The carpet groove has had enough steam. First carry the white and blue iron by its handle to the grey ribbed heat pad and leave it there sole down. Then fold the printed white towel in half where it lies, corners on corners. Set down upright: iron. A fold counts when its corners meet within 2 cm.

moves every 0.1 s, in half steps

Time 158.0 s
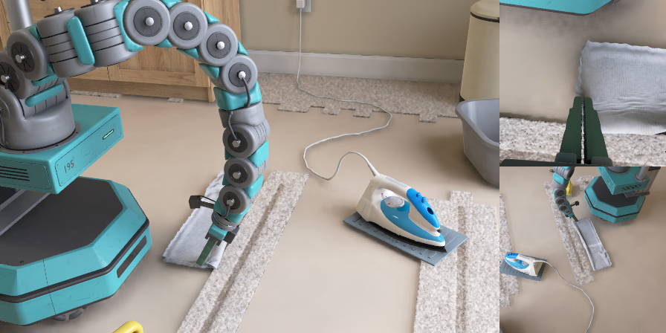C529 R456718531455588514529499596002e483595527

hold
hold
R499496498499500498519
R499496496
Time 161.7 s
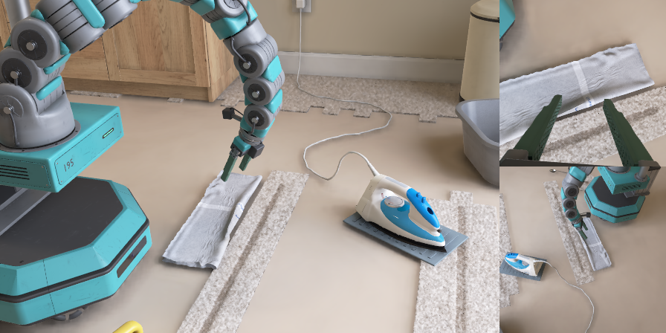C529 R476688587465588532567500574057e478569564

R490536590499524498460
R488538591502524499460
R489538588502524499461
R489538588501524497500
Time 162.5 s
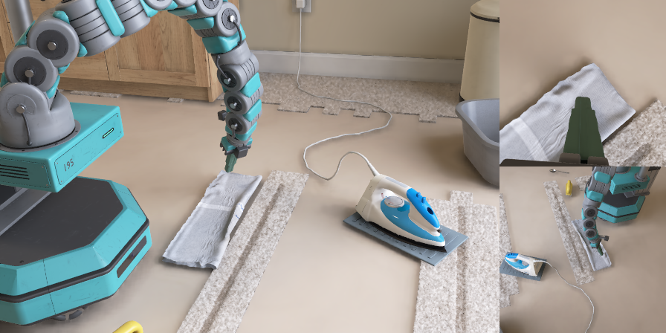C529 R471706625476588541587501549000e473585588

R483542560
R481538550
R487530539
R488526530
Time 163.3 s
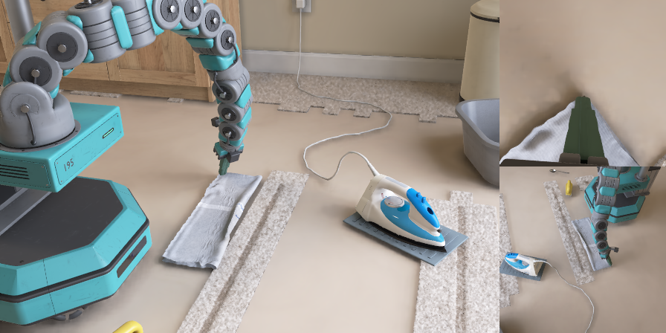C529 R464718643477588541587500549000e469598599

R487498533
R485496534499500498510
R486482529499500498507
R487464528500500500540
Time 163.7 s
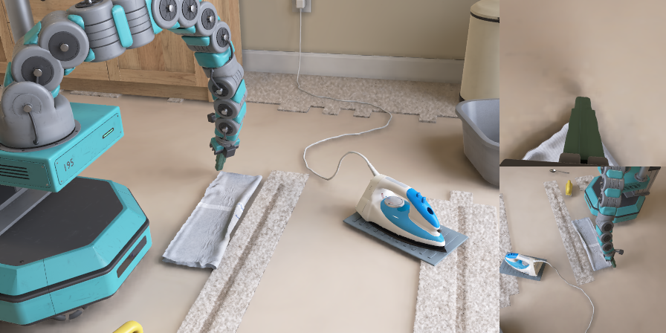C529 R461717650477588541587500549000e465597605

R491446531500500500540
R490432536502500499540
R491426533500500500540
R496428529500500500540
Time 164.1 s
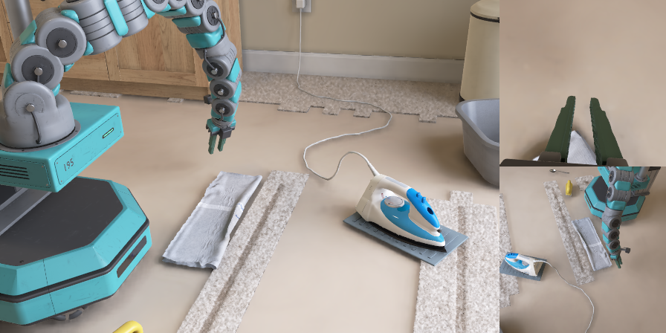C529 R459703658477588541587500549026e459585610

R499436524500500500540
R496448519501500502540
R498458516501500502536
R498466511
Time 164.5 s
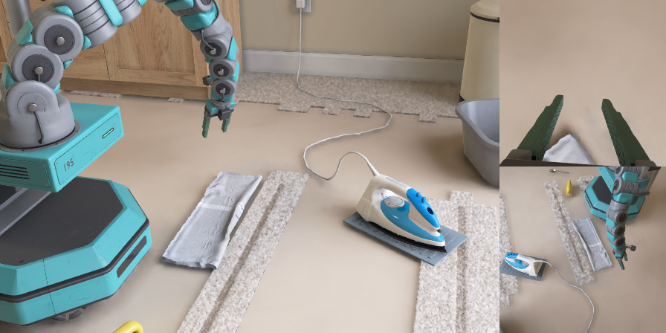C529 R459691663477588541587500549062e456575613

R498482507500500500500
hold
hold
R499498498
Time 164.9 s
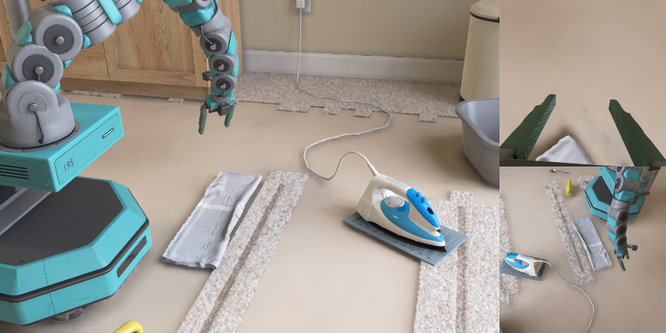C529 R459689664477588541587500549080e455573613

hold
hold
hold
hold
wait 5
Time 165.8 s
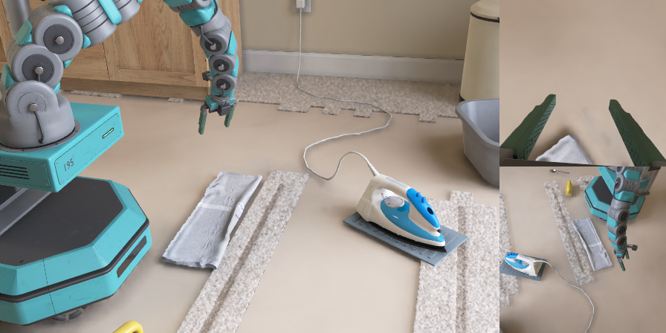C529 R459689663477588541587500549080e455573613

hold
hold
hold
hold
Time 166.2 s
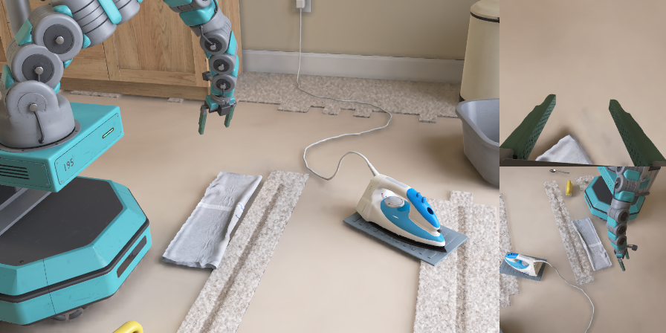C529 R459689663477588541587500549080e455573613

done
